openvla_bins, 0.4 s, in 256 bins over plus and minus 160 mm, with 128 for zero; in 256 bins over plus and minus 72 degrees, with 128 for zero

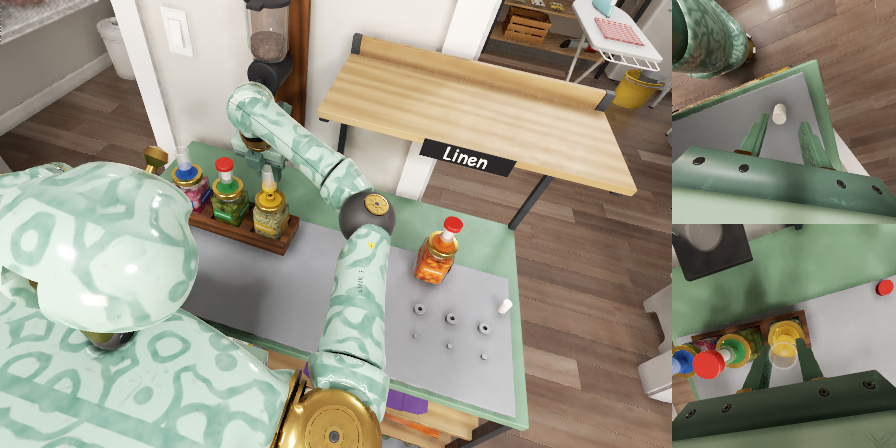R -154 -116 831, -2 44 90, 95 30 -13, 33. L -551 62 832, -11 64 76, -65 -62 43, 43. Base. Camera 802, 11 -65 -75

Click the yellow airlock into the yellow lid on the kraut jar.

129 128 129 128 128 128 53 128 128 128 128 128 128 99 128 128 128
